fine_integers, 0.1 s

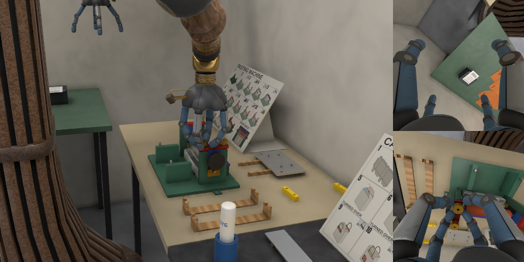R 421 -293 157, 0 0 -100, 58 81 0, 36, tips 0 -28 179, 28 0 179, 0 27 179, -28 0 179. L 204 660 383, 0 0 -100, 0 -100 0, 195, tips 0 110 179, 110 0 179, 0 -110 179, -110 0 179. Base. Camera 51 -1338 605, 30 89 -35, 95 -31 2
42072,-29314,15688,-9580,-29890,5,3582,0,-2804,17875,2799,-6,17885,-36,2738,17857,-2768,48,17898,20393,65970,38288,31408,-8,-40,19540,0,10968,17887,10971,-3,17885,-3,-10982,17879,-10982,2,17880,0,0,0

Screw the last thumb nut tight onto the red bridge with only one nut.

42109,-29352,15730,-2752,-31316,-84,3568,0,-2855,17851,2779,-9,17877,-41,2736,17856,-2776,47,17894,20392,65983,38291,31399,-6,-43,19540,0,10968,17887,10970,-3,17885,-3,-10983,17879,-10982,2,17880,-14,-7,2
